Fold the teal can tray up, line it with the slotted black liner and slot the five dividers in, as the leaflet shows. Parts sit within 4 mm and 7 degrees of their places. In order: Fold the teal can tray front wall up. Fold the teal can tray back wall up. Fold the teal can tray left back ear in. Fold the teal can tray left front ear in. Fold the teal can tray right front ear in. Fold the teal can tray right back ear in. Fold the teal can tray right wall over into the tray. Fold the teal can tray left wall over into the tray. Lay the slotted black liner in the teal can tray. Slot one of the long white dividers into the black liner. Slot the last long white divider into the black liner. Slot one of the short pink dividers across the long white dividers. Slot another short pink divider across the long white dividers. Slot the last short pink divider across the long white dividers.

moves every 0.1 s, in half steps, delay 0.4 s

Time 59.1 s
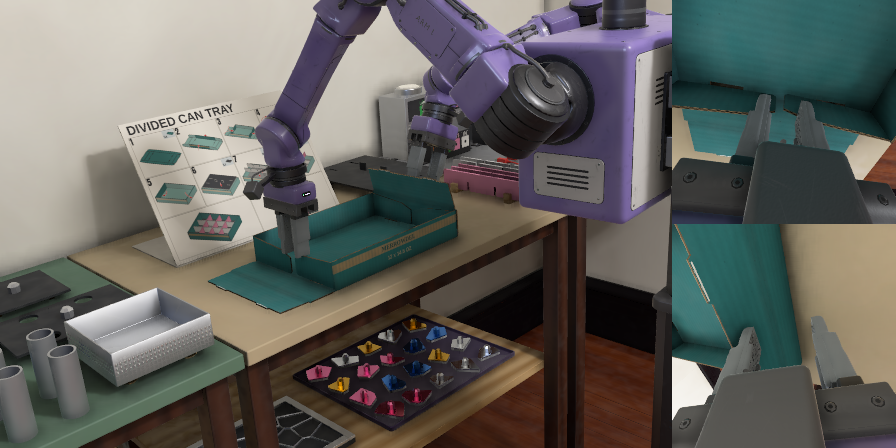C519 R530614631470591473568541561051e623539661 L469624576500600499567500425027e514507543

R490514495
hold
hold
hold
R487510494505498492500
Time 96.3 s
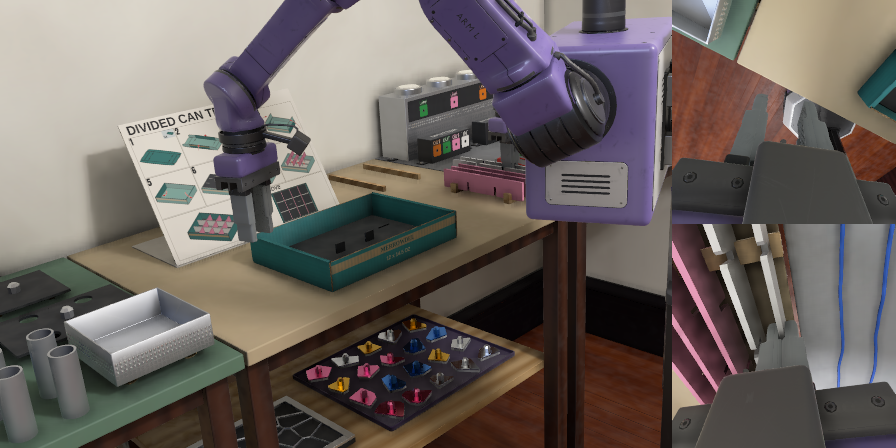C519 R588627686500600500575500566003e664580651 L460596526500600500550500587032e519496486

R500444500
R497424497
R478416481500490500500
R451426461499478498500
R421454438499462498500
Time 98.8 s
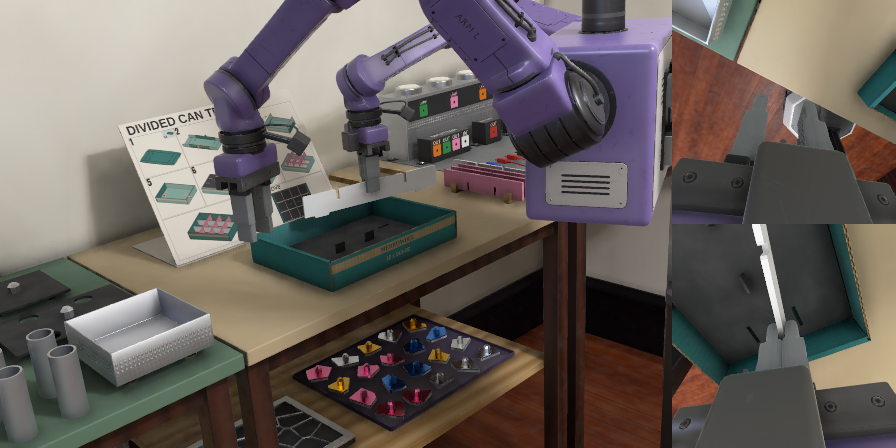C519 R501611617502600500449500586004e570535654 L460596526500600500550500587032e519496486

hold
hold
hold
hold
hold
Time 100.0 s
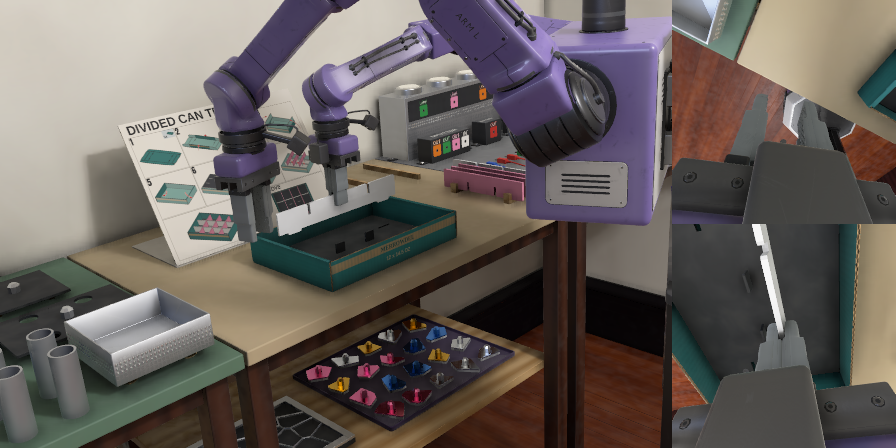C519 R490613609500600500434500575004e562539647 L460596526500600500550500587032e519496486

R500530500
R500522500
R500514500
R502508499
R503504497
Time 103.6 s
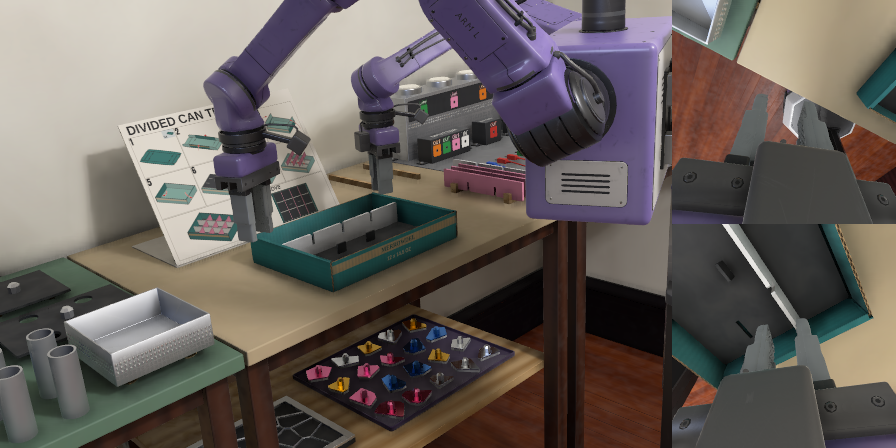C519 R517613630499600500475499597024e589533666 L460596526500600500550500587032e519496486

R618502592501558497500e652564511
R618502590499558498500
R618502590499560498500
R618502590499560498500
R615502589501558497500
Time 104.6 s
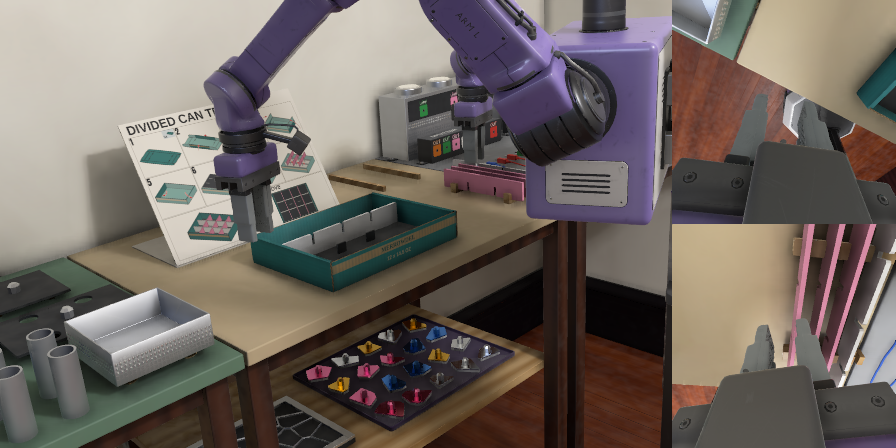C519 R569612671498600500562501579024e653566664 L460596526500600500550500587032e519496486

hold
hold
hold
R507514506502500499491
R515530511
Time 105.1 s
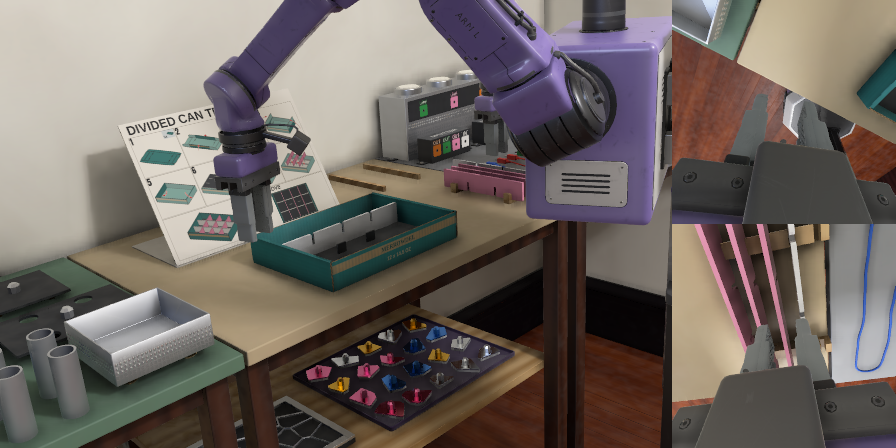C519 R579612679499600500575501566024e660572658 L460596526500600500550500587032e519496486

R519542516500502500500
R518546514
R512546510
R506544504
R503536501e500514494
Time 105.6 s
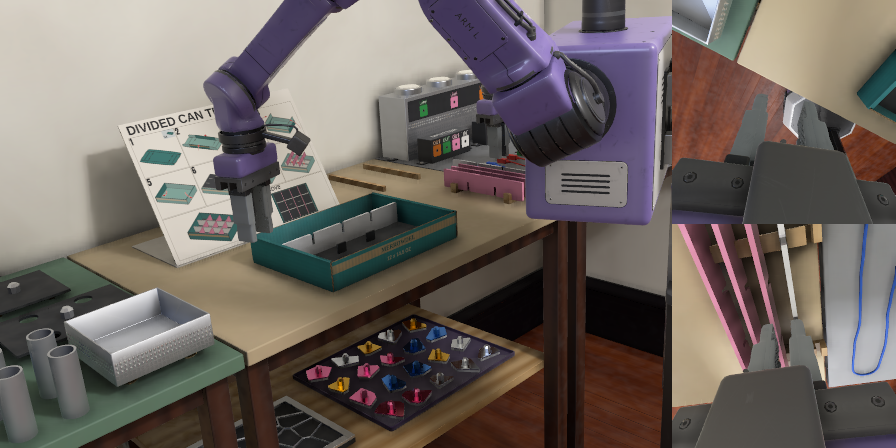C519 R581617680500600500575500566015e661574656 L460596526500600500550500587032e519496486

R500526500e499512496
R499514498e499506498
Re497504499
hold
R500500500500500500491
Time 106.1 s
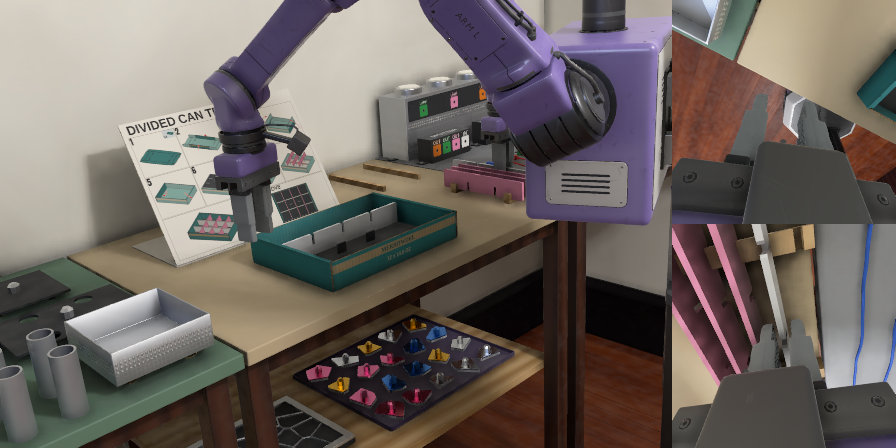C519 R583626682500600500575500566015e662578654 L460596526500600500550500587032e519496486

hold
hold
hold
R500500500500500500497
hold
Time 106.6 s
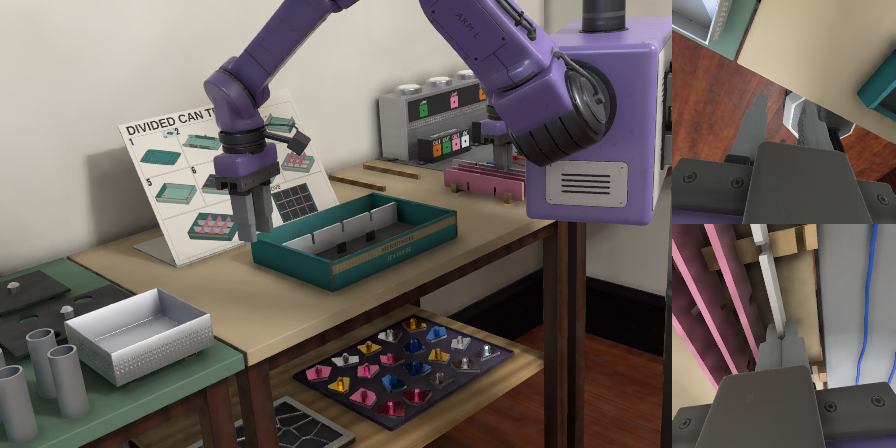C519 R583627682500600500575500566004e662578654 L460596526500600500550500587032e519496486

R500498500
R500486500500500500508
R500468500
R500440500
R496420495499498498500
R474416471499486498500
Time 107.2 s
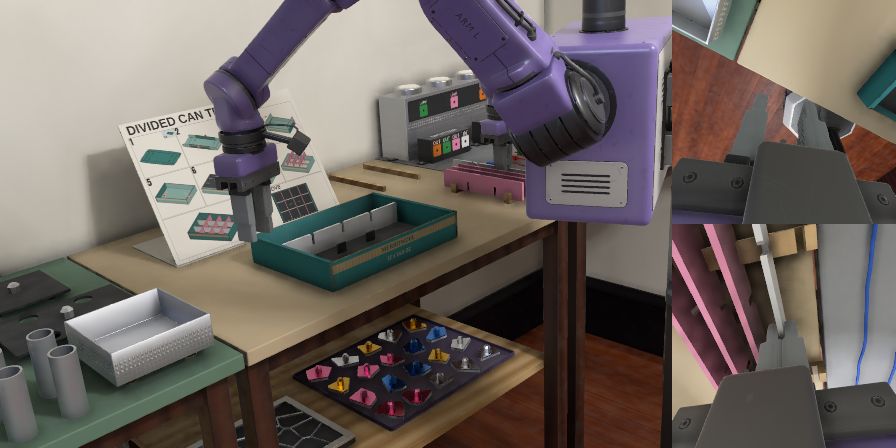C519 R583626682500600500575500566003e662578654 L460596526500600500550500587032e519496486

R449430445499472498500
R423458416500456500500
R408486400500448500500
R400502390500444500500
R398504389498444501500
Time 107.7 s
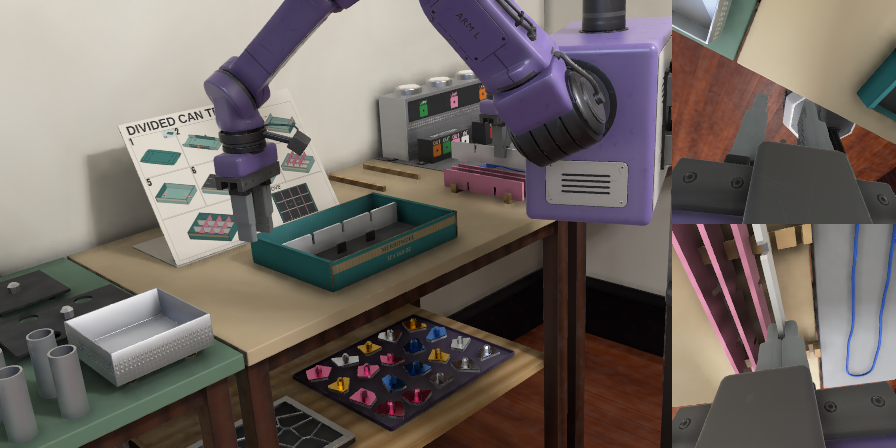C519 R580612679500600500572500569004e659570659 L460596526500600500550500587032e519496486

R398504389498442501500
R398504389497442503500
R398506389497442503500
R398506389497442503500
R397506387498442501500
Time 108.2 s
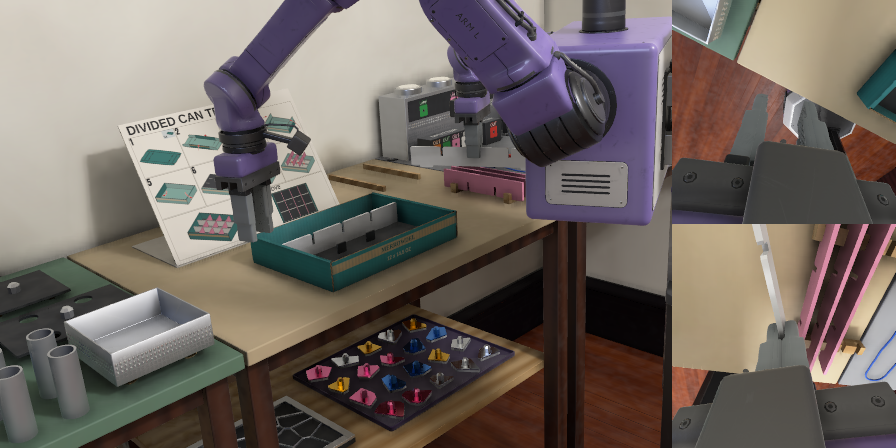C519 R559609656502600501538498592004e638550671 L460596526500600500550500587032e519496486

R397504387498442501500e345456465
R395504388499442503500e353478456
R395504388497442503500e362494446
R396504390497444503500e369504436
R399504393499444503500e379512430
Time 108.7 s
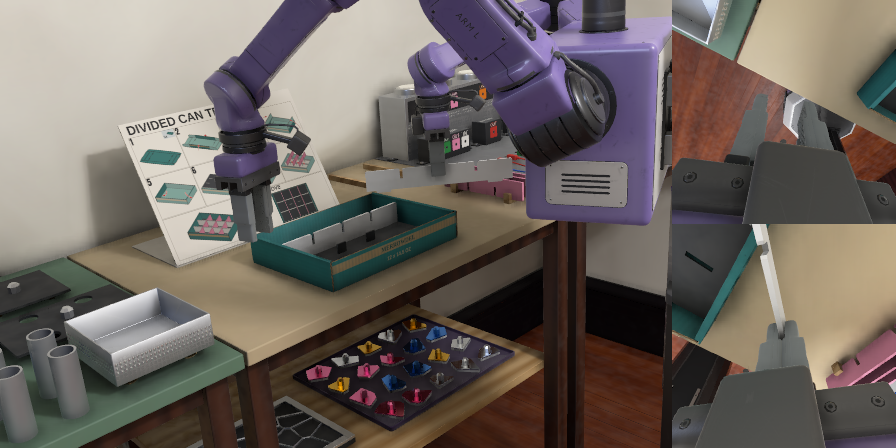C519 R536610631502600501493499600004e602531669 L460596526500600500550500587032e519496486

R407504403499450503500e397518432
R421502417499456503500e416520436
R440502439499468503500e443516451
R459500460499478503500e464514467
R478500481499488503500
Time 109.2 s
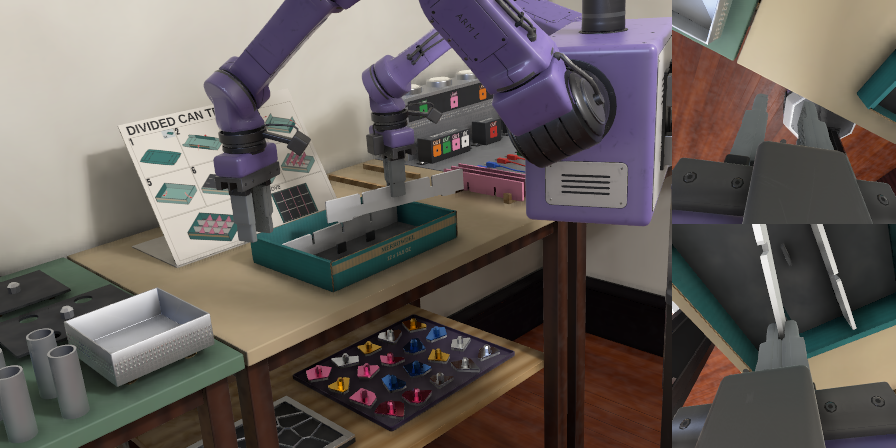C519 R513611605502600501450500587004e572532654 L460596526500600500550500587032e519496486

hold
hold
hold
hold
R498510501
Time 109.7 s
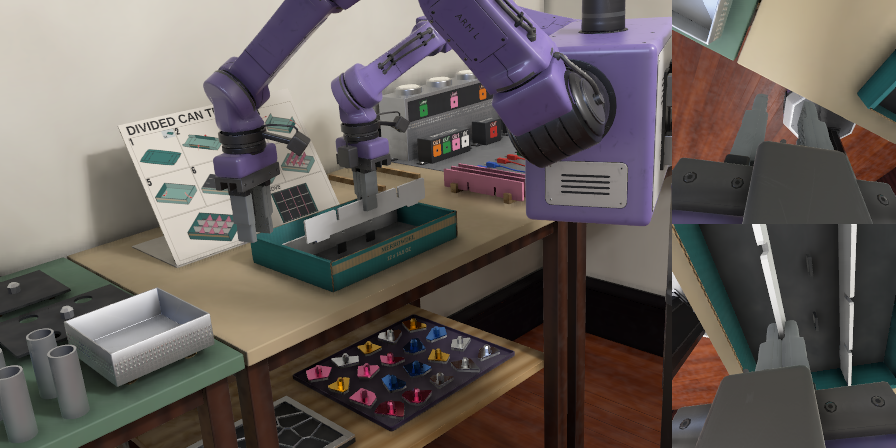C519 R503611594501600500434500575004e564534647 L460596525500600500550500587032e519496486

R499522503
R497536503
R497544503
R497546503501500502500
R499542503
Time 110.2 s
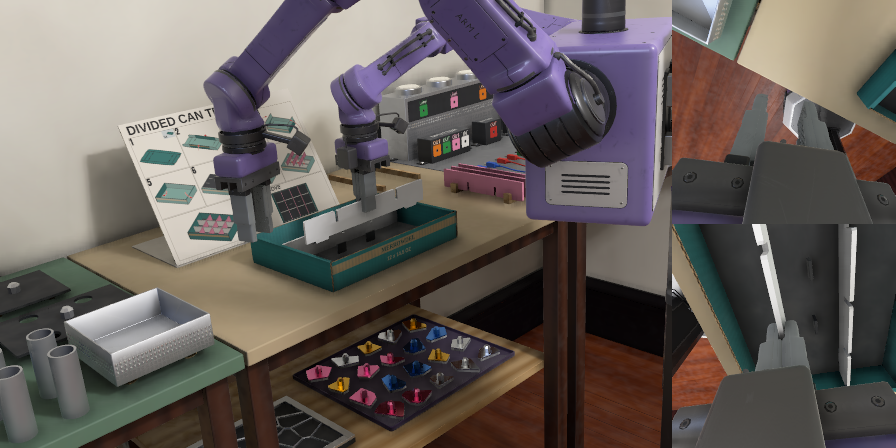C519 R503613594500600500434500575004e563535647 L460596525500600500550500587032e519496486

R500536500e497522503
R500530500
R502522499
R500514500
R502508499
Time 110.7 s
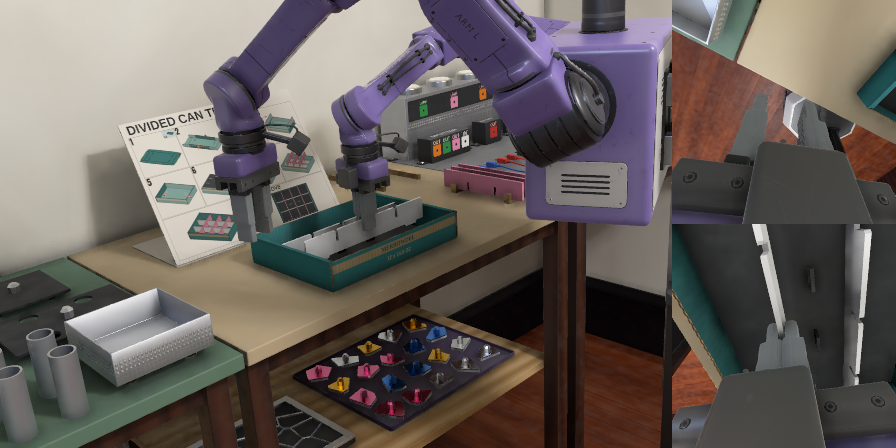C519 R502622595500600501434499575004e562540647 L460596526500600500550500587032e519496486

R503504497
R505504496
R504504494
R506506493
R506506493
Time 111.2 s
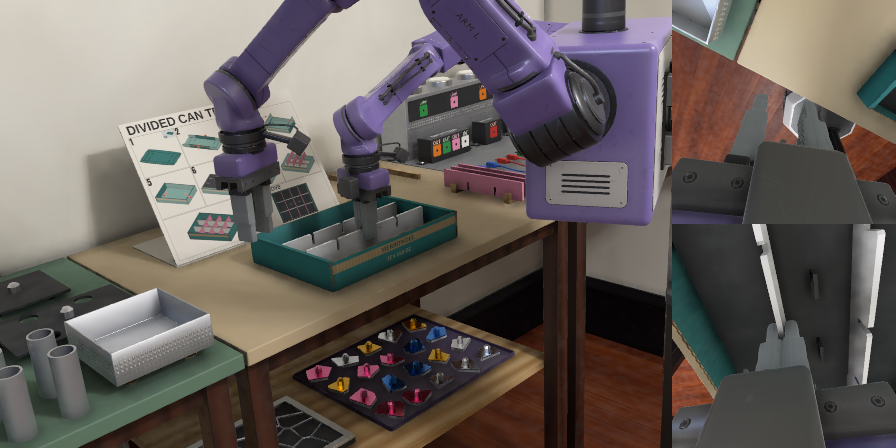C519 R502625595499600501434499575004e561542647 L460596525500600500550500587032e519496486

R506506493
R502502495
hold
R502502499
R499502503
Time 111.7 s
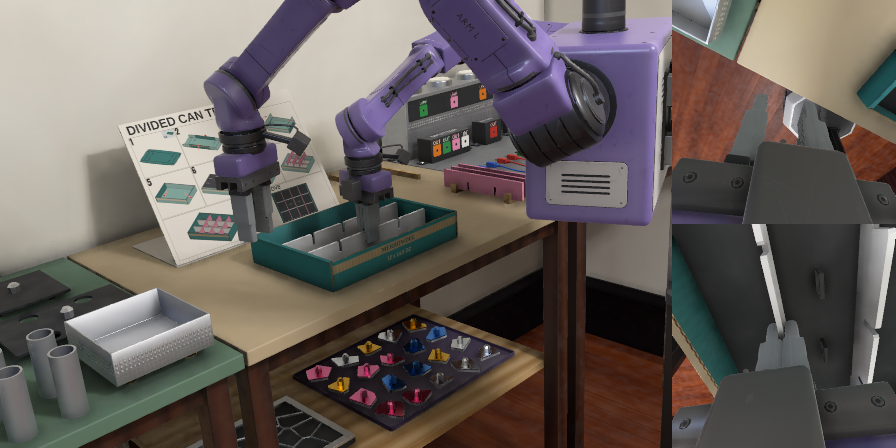C519 R503626593500600501434499575004e561542646 L460596526500600500550500587032e519496486

R498502505
hold
R497500503
hold
hold
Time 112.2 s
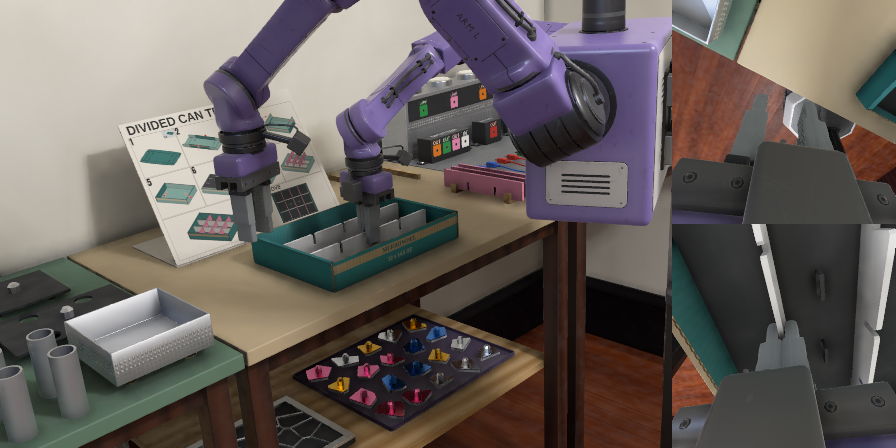C519 R503627593500600500434500575004e561542646 L460596525500600500550500587032e519496486

hold
R500500500500500500511
hold
hold
hold
R500496500
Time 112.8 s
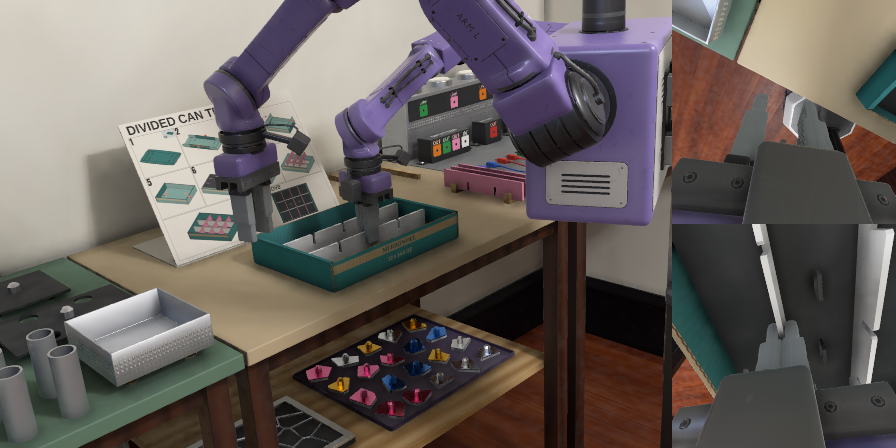C519 R503627594500600500434500575006e561542646 L460596526500600500550500587032e519496486

R500476500
R503454503500502500500e512478508
R521432522500512500500e534464528
R542428548500526500509
R570448578500544500500
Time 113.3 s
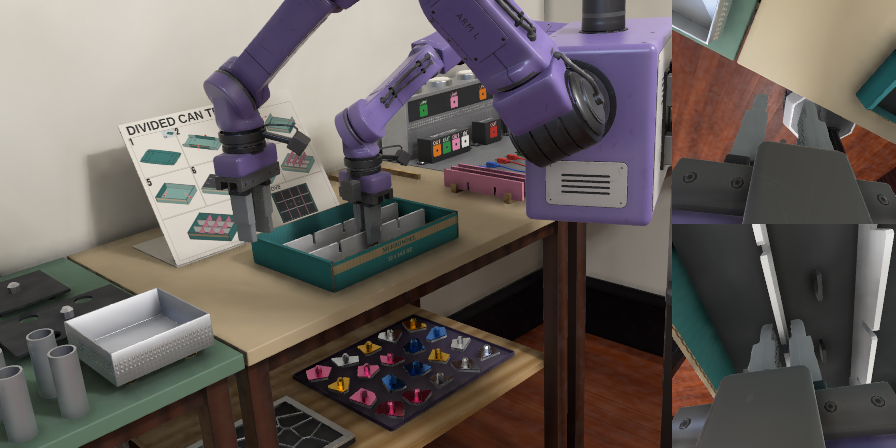C519 R503626594500600500434500575015e561541646 L460596526500600500550500587032e519496486

R590476601500556500500e606466575
R603494613499564498500e622482578
R605500618499566498500e633496574
R605500618499566498500e641504562
R607500618499566498500e650514550
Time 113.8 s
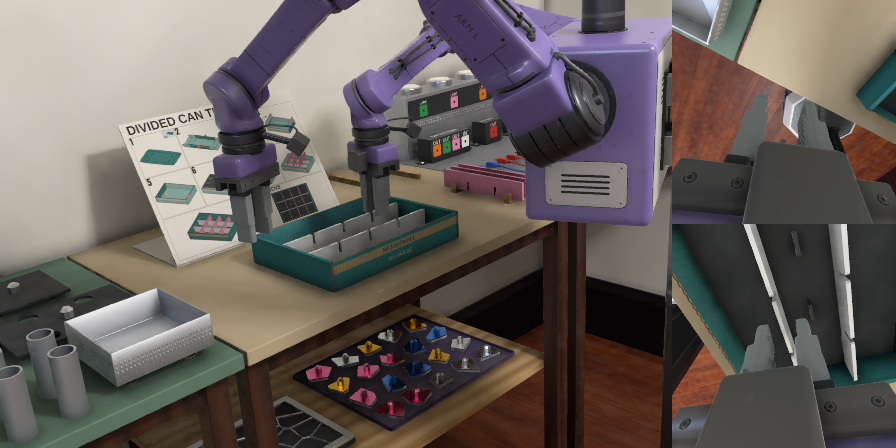C519 R511613603499600501449499586024e575532657 L460596525500600500550500587032e519496486

R606500616499566498500e656532539
R606500616501566497500e663552528
R606500616501566497500
R606502616501566497500
R605502614499566498500
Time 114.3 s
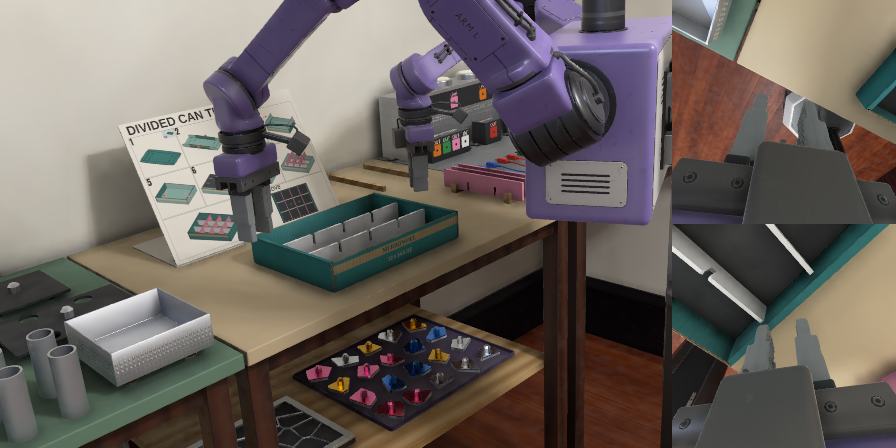C519 R535613630499600500498500600024e609534671 L460596526500600500550500587032e519496486

R603502613501566497500
R596502605501560497500
R585504594501552497500
R566502571501540497500
R546502549501528497500
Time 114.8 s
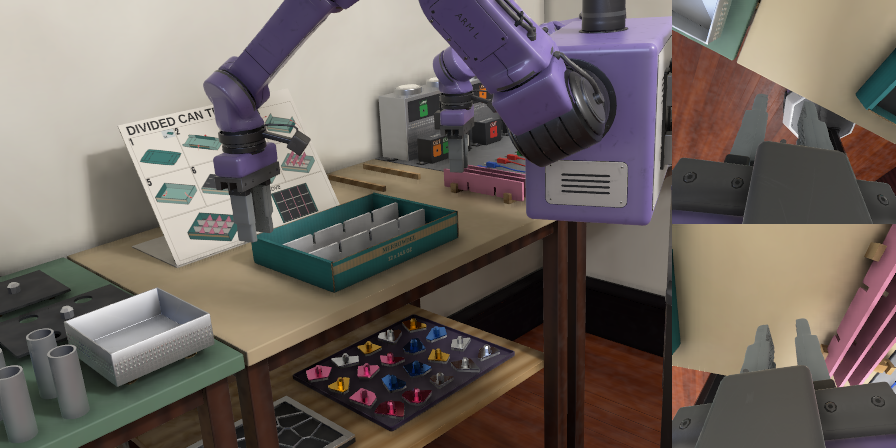C519 R558612657498600499548501588024e645557669 L460596526500600500550500587032e519496486

R524500525501516497500
hold
R503502503
hold
hold
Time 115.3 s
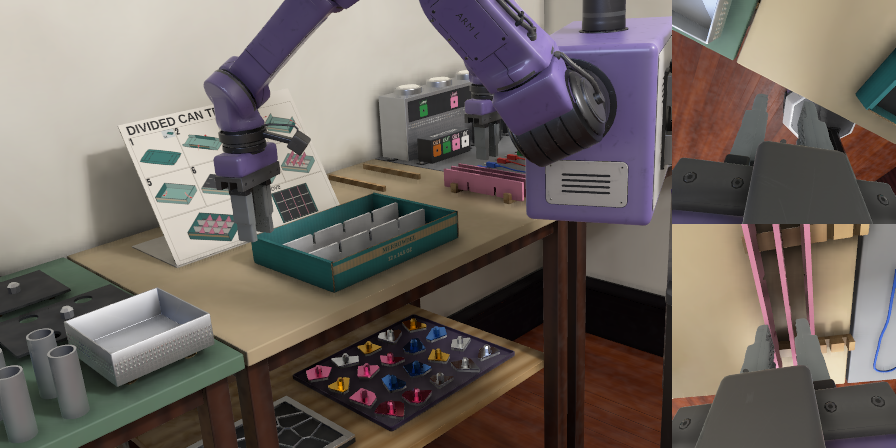C519 R574613674499600500574501567024e657571660 L460596526500600500550500587032e519496486

R507512506499500498491
R513526512
R519540516
R518546514502498499500
R514546510
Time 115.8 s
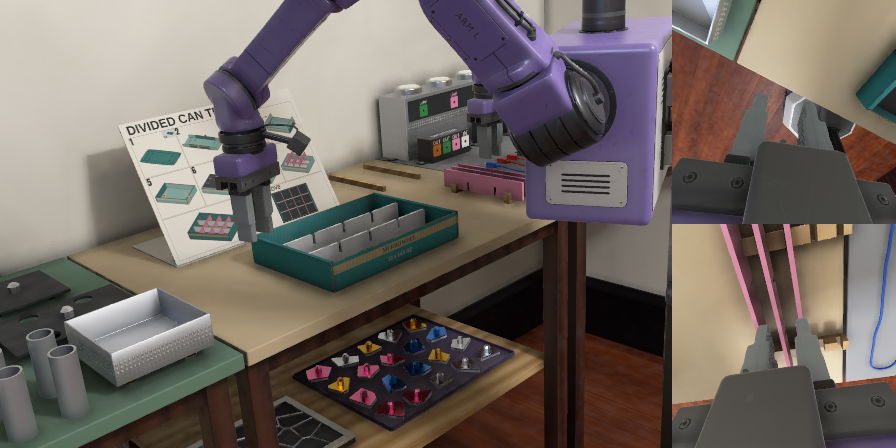C519 R575613674499600500575500566023e657571660 L460596526500600500550500587032e519496486

R505542502
R500534500
R500526500
R500514500
hold
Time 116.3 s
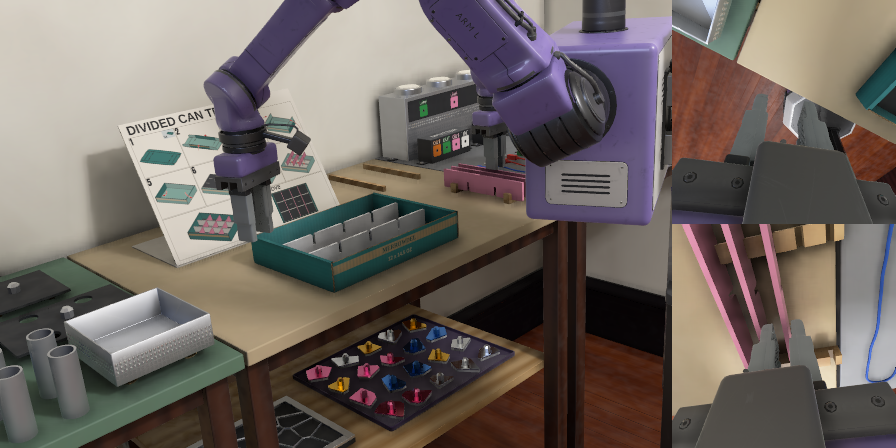C519 R578622677501600500575499566015e659575657 L460596526500600500550500587032e519496486

hold
R500500500500500500491
hold
hold
hold
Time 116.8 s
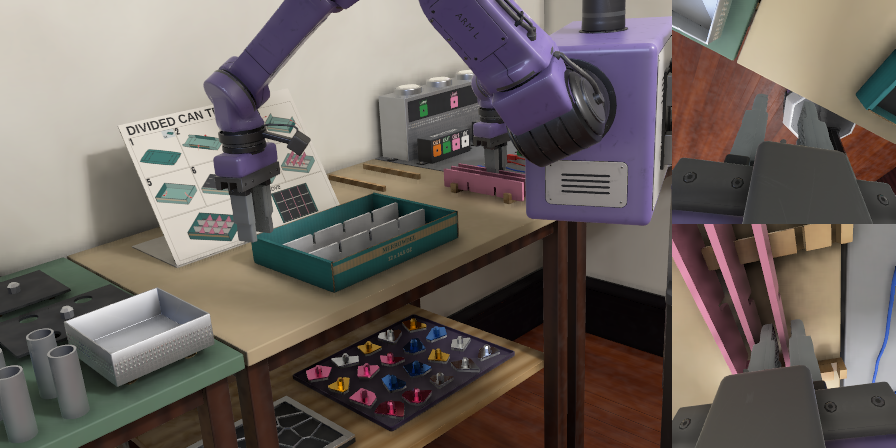C519 R578627677501600500575499566015e659575657 L460596526500600500550500587032e519496486

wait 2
R500498500
R500486500
R500468500
R500440500
R496420495
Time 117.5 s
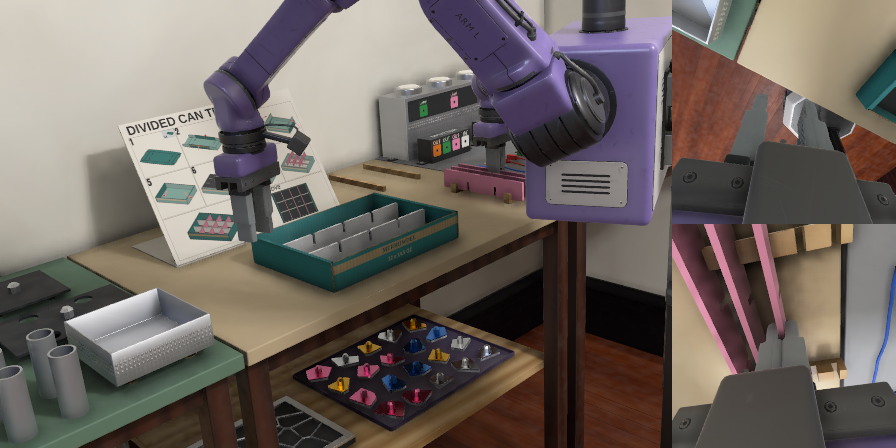C519 R578626677501600500575499566004e659575657 L460596526500600500550500587032e519496486

R473418474
R447430450
R420458424
R403484408
R394500401
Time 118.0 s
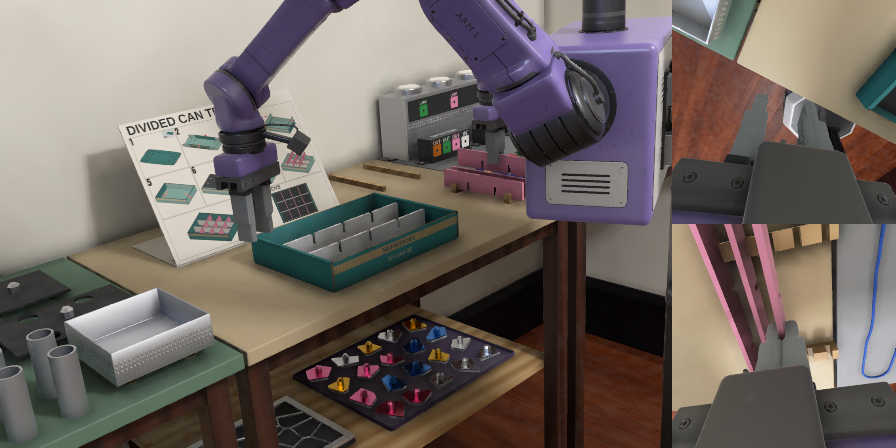C519 R577613676500600501575499566004e658570660 L460596526500600500550500587032e519496486

R391504400
R391504398
R392506396
R390506396
R391504398
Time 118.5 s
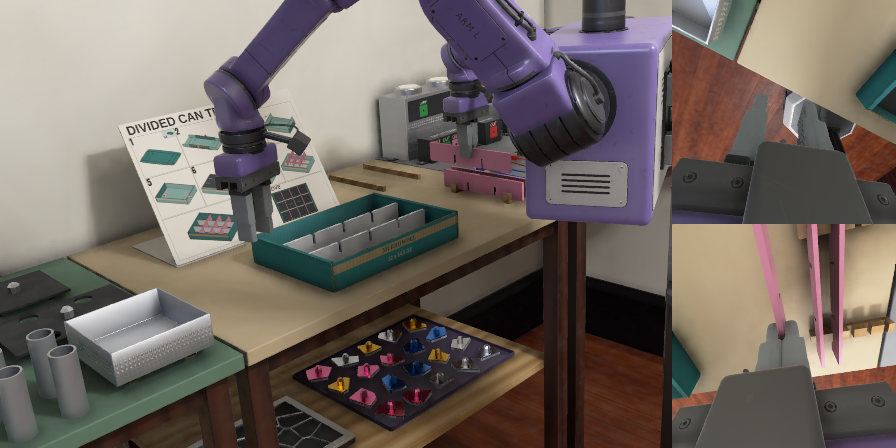C519 R556608656501600501575498566004e637549672 L460596526500600500550500587032e519496486

R391504398e354454464
R391504398e358472453
R388504397e365484442
R388504397e372492433
R388504397e379500424
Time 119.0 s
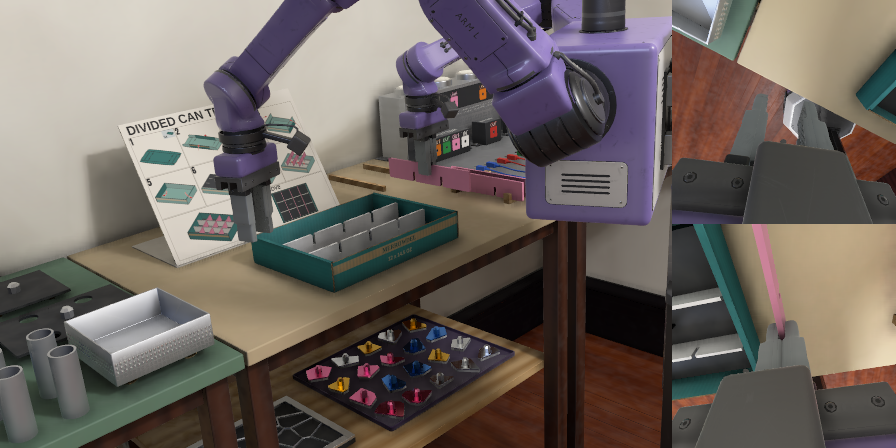C519 R531609633502600501575498566004e602530669 L460596526500600500550500587032e519496486

R389504399e387508417
R391504400e395516409
R392504402e406524405
R402504411e422526408
R416502425e438528416
